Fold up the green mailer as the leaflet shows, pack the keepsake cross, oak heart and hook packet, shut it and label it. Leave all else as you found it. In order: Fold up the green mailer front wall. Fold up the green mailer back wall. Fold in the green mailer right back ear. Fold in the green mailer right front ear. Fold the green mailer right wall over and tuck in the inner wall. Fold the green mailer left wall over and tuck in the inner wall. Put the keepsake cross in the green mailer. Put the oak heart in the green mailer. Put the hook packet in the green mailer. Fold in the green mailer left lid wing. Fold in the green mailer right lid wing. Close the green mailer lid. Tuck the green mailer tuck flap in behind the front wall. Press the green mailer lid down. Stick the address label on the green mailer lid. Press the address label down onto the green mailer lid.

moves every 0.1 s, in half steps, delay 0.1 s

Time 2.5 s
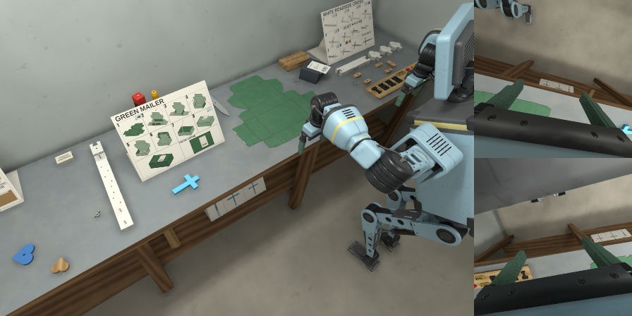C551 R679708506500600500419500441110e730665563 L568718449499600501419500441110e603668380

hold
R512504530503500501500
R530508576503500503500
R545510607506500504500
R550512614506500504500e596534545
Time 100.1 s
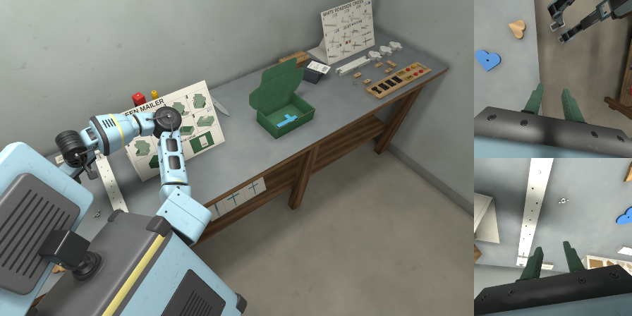C551 R356718409474596513455500411040e431683444 L319715302517598495532490406036e313684231

R462510536503510503515 L519516531503522503513
R425518572506520506529 L537534564506544506527
R410524588507524508500 L544542578506552506500
R409522586508524510521e456504490 L543540576506550506517e488508576
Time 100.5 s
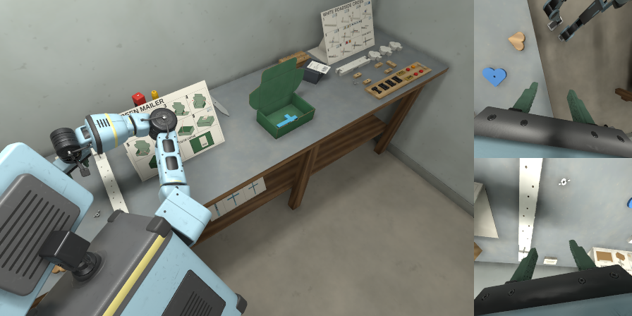C551 R345720418473595518447501415069e427685444 L324720311513599495512493401063e311684237

R410520584508524510500 L544542574507550508500e493506578
R412520583510524509515 L541548570507550508511e495512572
R413524585510524509500 L537556565509550508500
R409528586510524509509 L534566562508550506500
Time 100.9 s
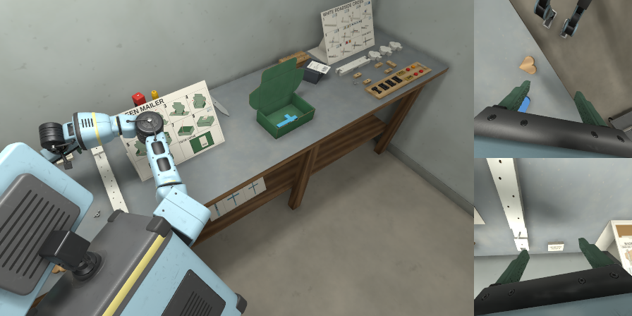C551 R326725436471592528432502426098e417686441 L333729327505600496475497403087e309686254

R414536582508522510500 L529574554506544506500
R420550576508522510500 L523576543506536504500
R432570566507520508500 L517566532503520503500
R442586554506514506500 L512548523503506501500
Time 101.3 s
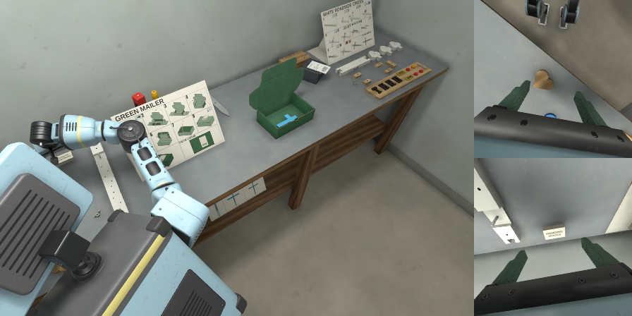C551 R308735453472588538421500439106e402691435 L339745338500600499447500415087e308695266

R460578539 L506524513
R475560526503502503500
R487530511
R494510502
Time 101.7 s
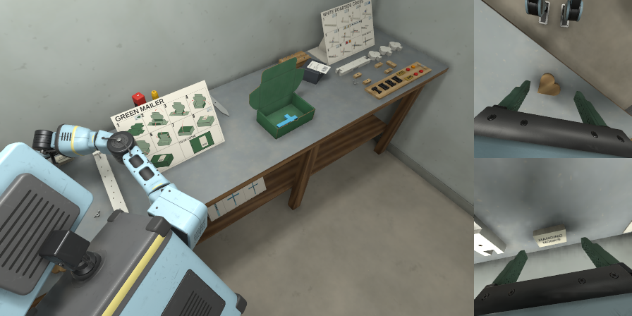C551 R300750461472587541418500443106e392700429 L340750340500600500446500416087e308698270

hold
hold
R499522509500500500493 L492524509500500500494e502504506
R498544518500502500488 L487546517500500500488e501516510
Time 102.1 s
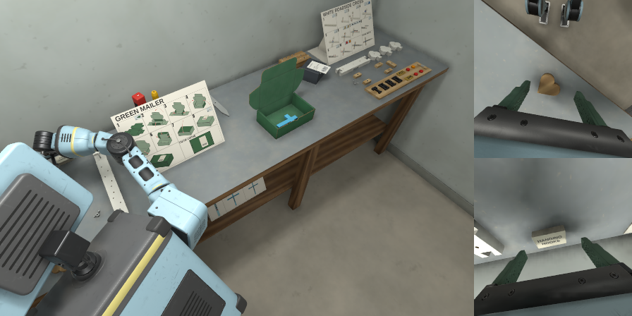C551 R300751461471586541418500443106e392701429 L340750340500600500446500416087e308698270

R498546513 L490548514e499526509
R501534504e498518501 L498536505e498524505
R500508500e502498499 L501514502
hold
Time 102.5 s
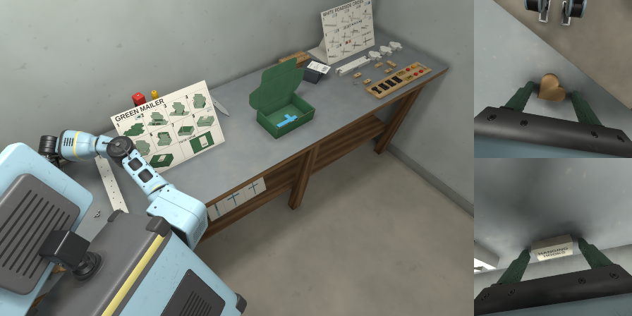C551 R299758463472587541418500443094e391705428 L338759343500600500446500416075e308703271

hold
R498502501500500500464 L500500500500500500465
hold
hold
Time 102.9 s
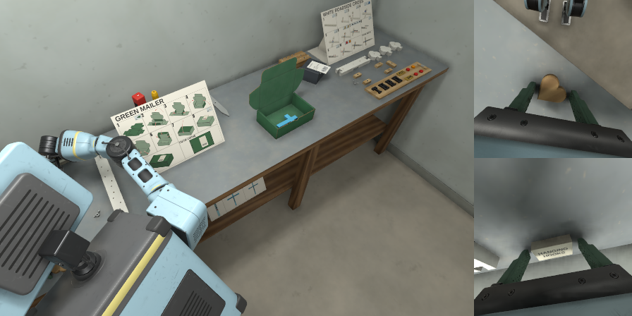C551 R299759463471586541418500443086e391705428 L338760343500600500446500416059e308703271

hold
hold
hold
R500494500 L500494500
R500466500 L500462500
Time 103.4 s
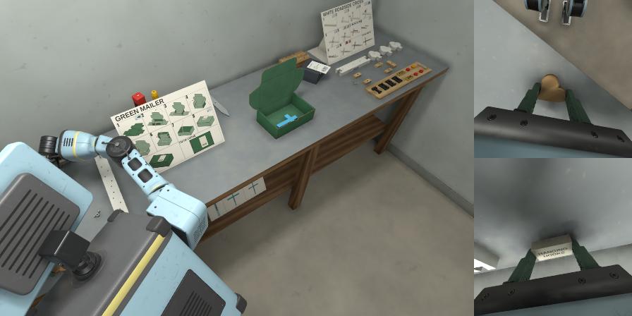C551 R299759463471586541418500443068e391705428 L338759343500600500446500416049e308703271

R499442498 L500434500
R501454497 L500450500
R502484499 L500484500
hold
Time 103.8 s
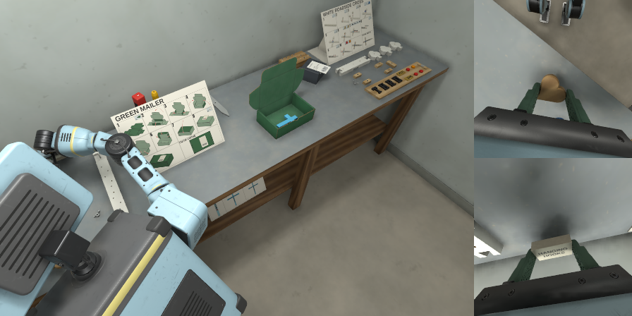C551 R299750463471586541418500443068e391701428 L338750342500600500446500416049e309698271

L500500500
R503492497 L499492498
R518454483 L502452499
R533410467 L500410500501498502500
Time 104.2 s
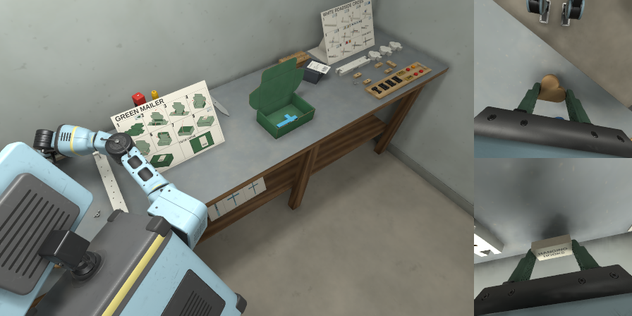C551 R299750463471586541418500443068e391700428 L338749342500600500446500416049e309698271

R541388465 L497390497501496504500e511436496
R536390469 L484392491502494506500e511434483
R519432481497494497500 L453414480504492507500
R509474484497488497500 L424440471504492507500
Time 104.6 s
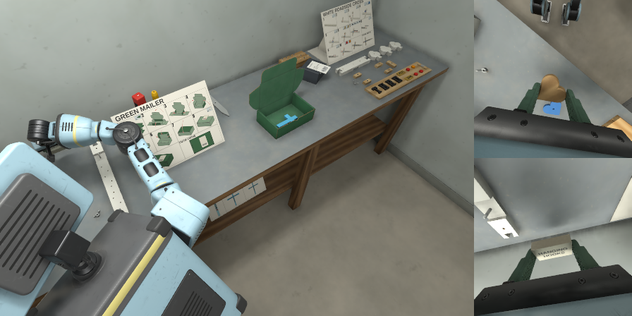C551 R307729456471586542418500443068e399689433 L337728341497600501448500414049e311685270

R526494459497482497500 L410470465504494505500
R553492427497478497500 L405492463502494506500
R572490408497478497500 L402502460503494508500
R576492400496478495500 L402506460503494508500
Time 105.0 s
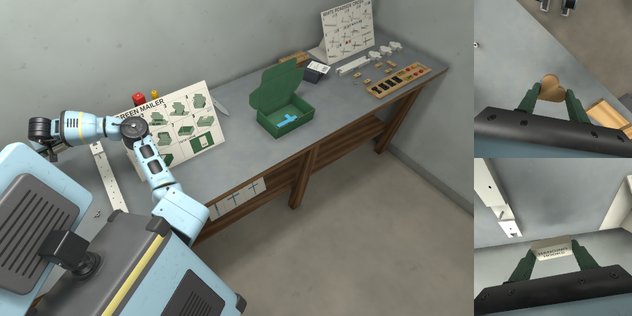C551 R314725447468588536426500433068e407687437 L319720334493600504453500412049e310684258

R577492397496476495500e553490520 L429506472502496506500
R577492397496476495500e549486515
R579492399494476496500e544490512 L498500501
R580492401494476496500e537492509
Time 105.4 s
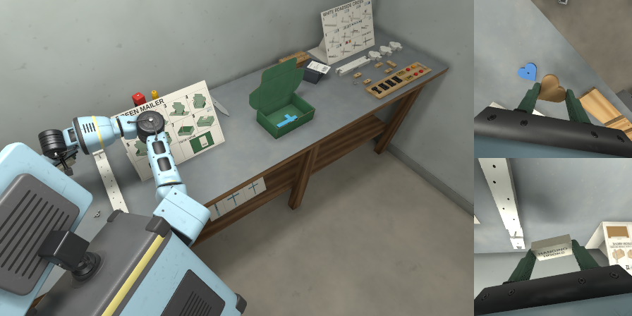C551 R330723425465589529438501421068e419685442 L304721328490599505456500410049e309687250

R580490401496476493500e529488505
R579490403496476493500e524486502
R555494432497484497500
R521498476497494499500
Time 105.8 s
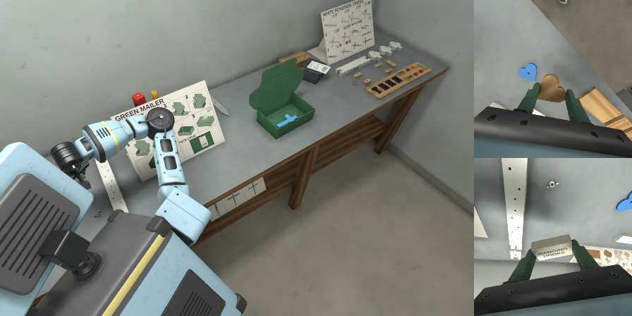C551 R348721404463591520453500412068e426683443 L305721328489599505455500410049e309686251

R502502495
hold
hold
B499499500
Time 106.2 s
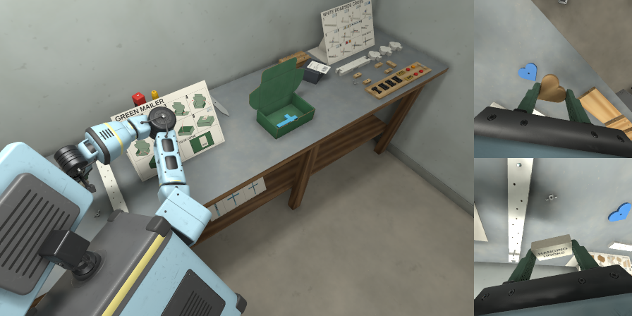C551 R351721401464591518456500410068e427683443 L305721328489599505455500410049e309686251

B498496499
B497493497
B495489496
B493486495
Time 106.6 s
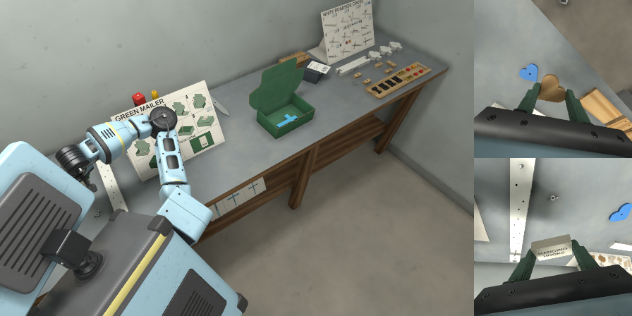C551 R353721402464591518455500411068e429683444 L306721329489599505455500411049e310686252

B492483495
B491481494
R501500502 B489478493
B488475491
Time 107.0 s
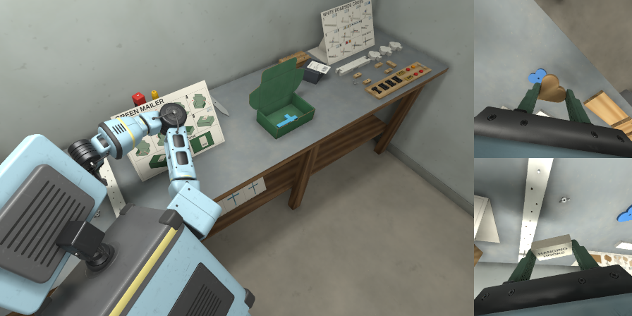C551 R360721409464591519454500411068e437683449 L313721336489599505454500411049e315686259

B487472490
B486471490
B485469489
B484467489
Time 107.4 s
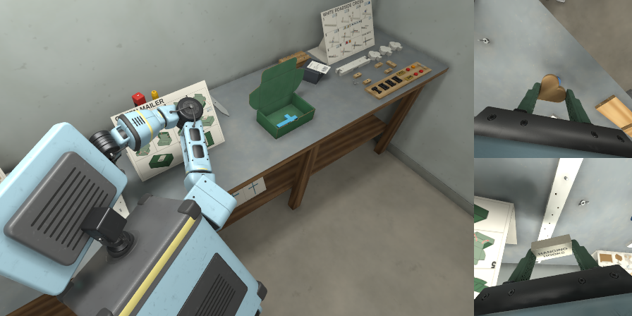C551 R374721419464591520451500413068e452683457 L324721348490599506451500413049e325686270

B483465488
B482464488
B481462487
B481462487
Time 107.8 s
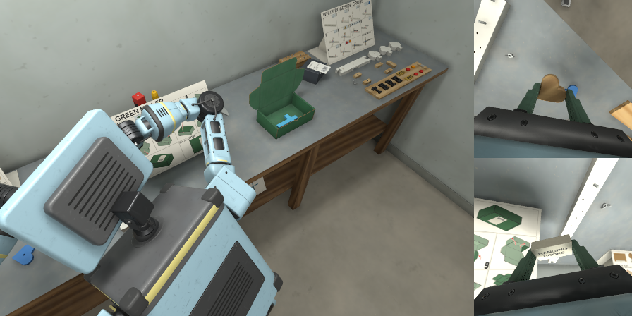C551 R391721431465591521448500414068e471683466 L339721362490599506448500415049e337686284

B481462487
B481461487
B481461487
B482462487
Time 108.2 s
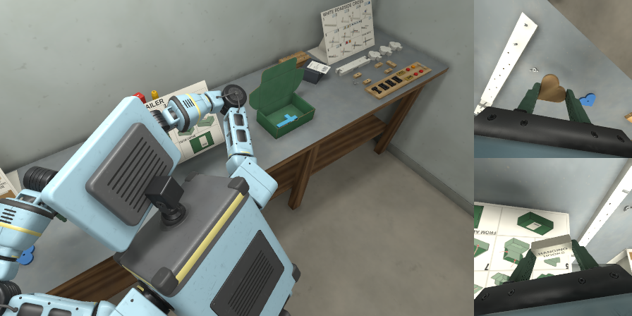C551 R412721444466591522445500416068e492683476 L357721377490599506445500417049e351686300

B481461487
B482462487
B482464487
B483465488
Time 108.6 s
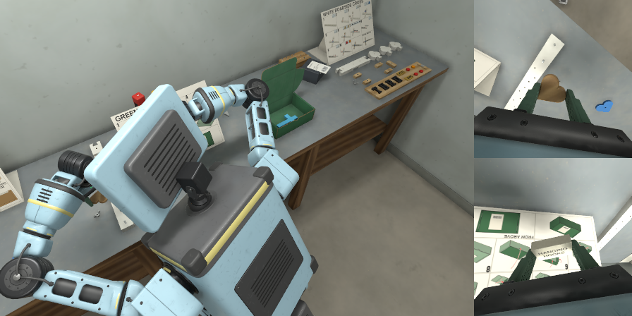C551 R432721456467591523442500419068e514683485 L375721391490599507441500419049e366686314

B483466489
B484468489
B486470490
B487472490
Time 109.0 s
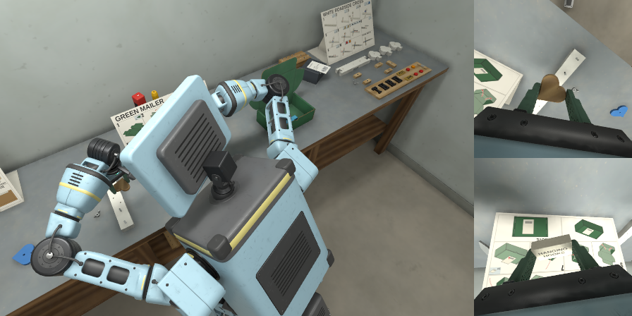C551 R451721466468591525439500421068e534683492 L391721403490599507439500421049e380686326

B488475491
B489477492
B490480494
B491483494
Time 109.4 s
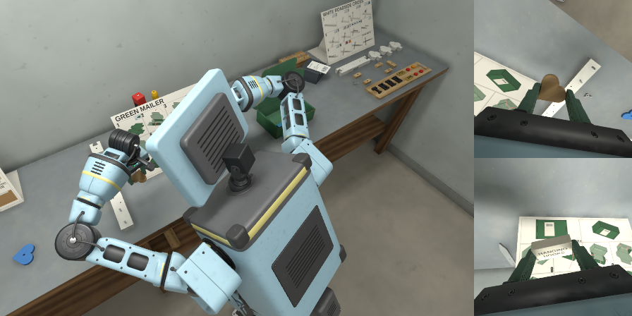C551 R466721473468591525437500423068e549683497 L404721412491599507436500423049e391686336

B493486495
B495489496
B496492497
B498495498
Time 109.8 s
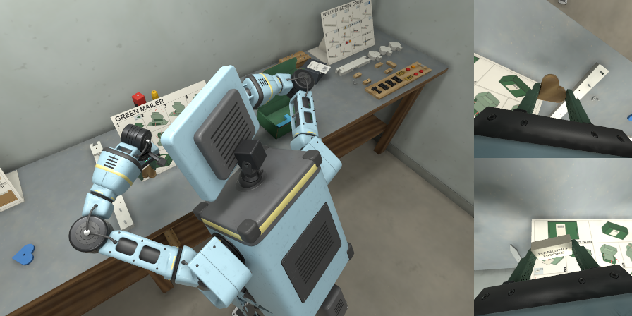C551 R474721477469591526436500423068e557683499 L411721417491599508435500424049e397686341

hold
B500498500
L497500499 B499495499
B498492498
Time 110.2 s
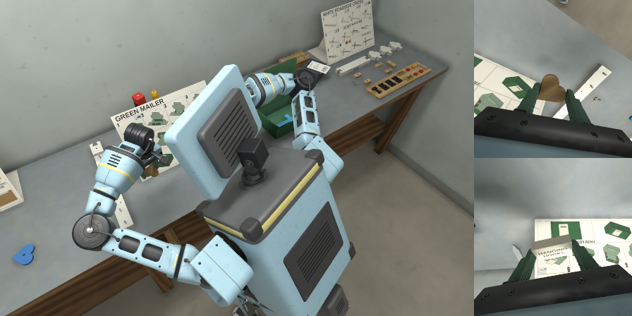C551 R475721478469591526435500424068e559683500 L413721418491599508435500424049e398686342

B498489496
B497487495
B496484495
B496481495
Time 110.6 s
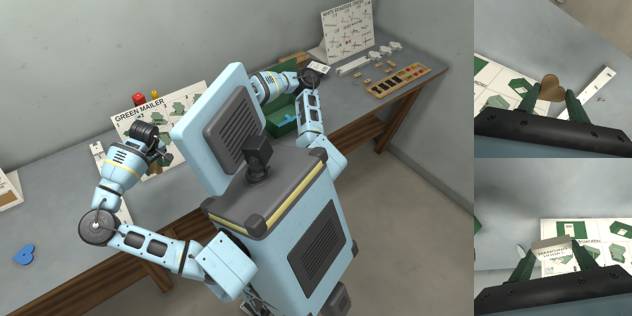C551 R480721481469591526435500424068e564683503 L417721422491599508434500425049e401686346

B496478494
B495476492
B495474491
B494472491
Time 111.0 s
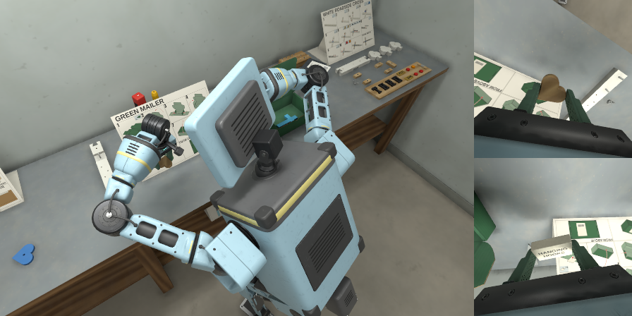C551 R490721488470591527433500426068e574683508 L425721430491599508433500426049e409686354

B494470491
B493468490
B493466489
B493464489
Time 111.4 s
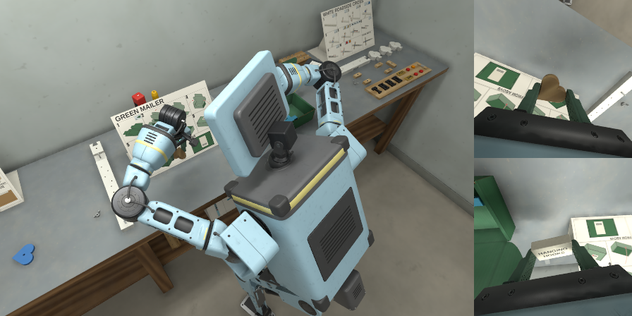C551 R504721497471591528431500428068e589683514 L438721441491599508431500428049e419686366

B493463488
B492462488
B492462488
B492462488
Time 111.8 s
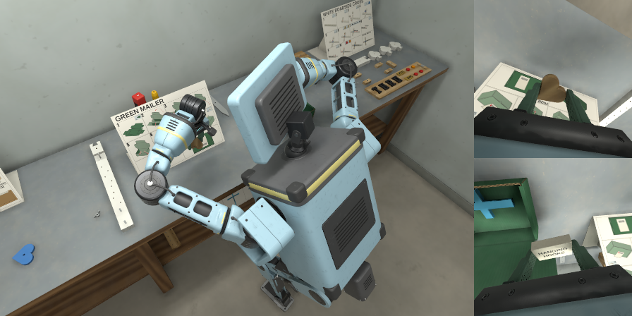C551 R522721508472591529428500430068e608683522 L454721454492599508428500430049e432686380

B492461487
B492461488
B492460488
B492461488
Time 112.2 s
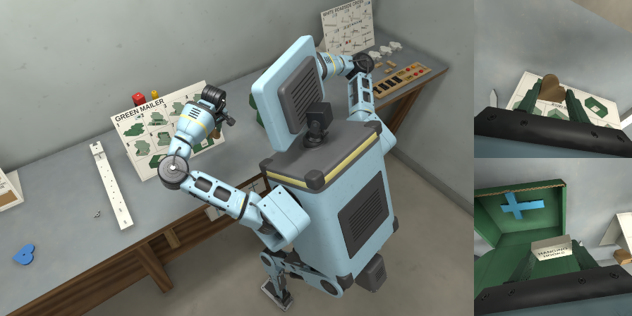C551 R542721519473591530426500433068e628683530 L472721468492599509426500433049e447686394

B491461487
B492463488
B492463488
B493465489
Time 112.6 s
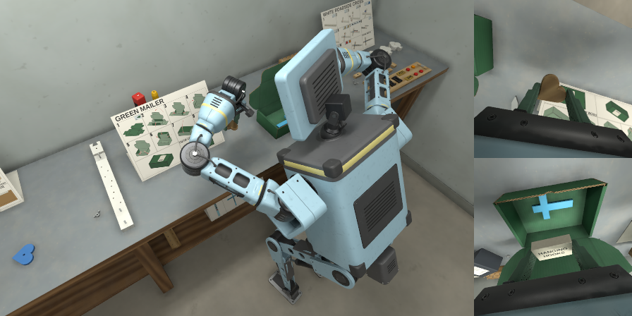C551 R562721529474591531423500436068e648683537 L490721480492599509423500436049e462686408

B493466489
B493468490
B494470491
B494471491
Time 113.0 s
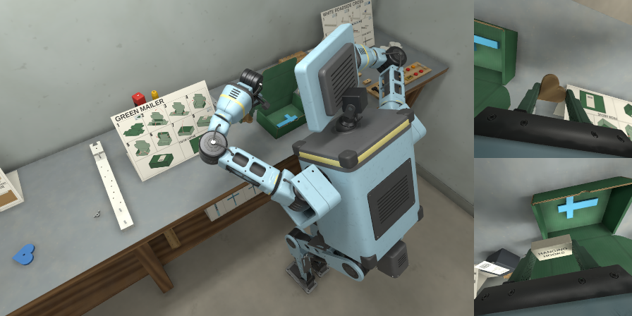C551 R579721537475591532421500438068e666683542 L506721491492599509421500439049e476686419

B495473491
B495476492
B496479494
B496482495
